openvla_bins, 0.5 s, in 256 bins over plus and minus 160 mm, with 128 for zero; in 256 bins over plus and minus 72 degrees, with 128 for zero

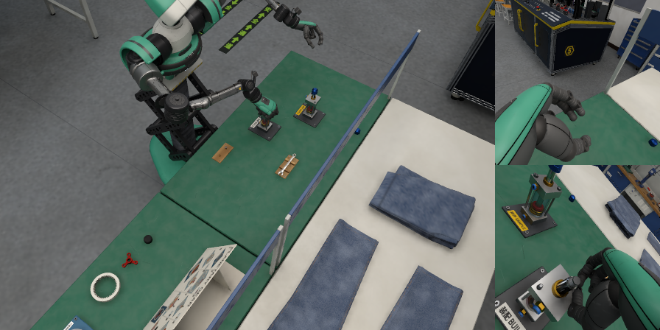R 93 -226 1876, -2 54 84, 97 20 -11, 0, tips 17 36 105, 19 55 107, 6 44 63, -10 41 57, -22 41 51. L 331 -584 1942, 41 88 23, -82 47 -33, 30, tips 15 -24 124, 24 -69 125, 6 -70 125, -10 -40 66, -21 -40 59. Base. Camera 1574, 2 -55 -84

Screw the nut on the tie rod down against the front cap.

127 127 128 127 156 171 1 129 130 127 129 126 127 128 128 128 127 130 127 128 128 128 128 128 128 128 128 128 81 128 128 128 128 128 128 128 128 128 128 128 128 128 128 128 128 128 128
